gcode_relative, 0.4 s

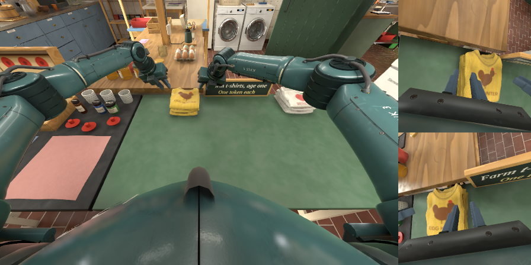R 693 -25 110, 52 29 -80, 15 -96 -26, 26. L 696 165 113, 41 -28 -87, -11 -96 26, 26. Base. Head 0 50. Camera 106 0 464, 64 0 -77, 0 -100 0

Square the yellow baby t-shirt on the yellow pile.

T1 G91 G1 X-3.9 Y-1.4 Z4.1 A0.0 B0.5 C0.0 S26.3
T2 G91 G1 X-4.9 Y2.3 Z4.4 A0.0 B0.5 C0.0 S26.4
